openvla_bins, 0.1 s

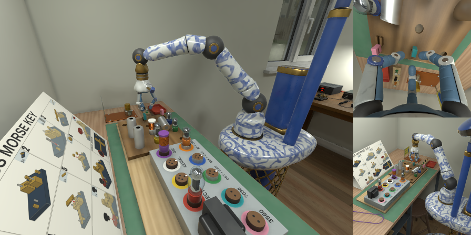R -167 -55 844, 0 89 45, -99 7 -14, 34, tips 0 -26 145, 21 12 145, -21 12 146. Base. Camera 434, 1 -90 -44

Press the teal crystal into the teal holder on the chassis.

127 132 131 128 140 133 39 128 127 128 129 129 129 127 129 130 128 128 128
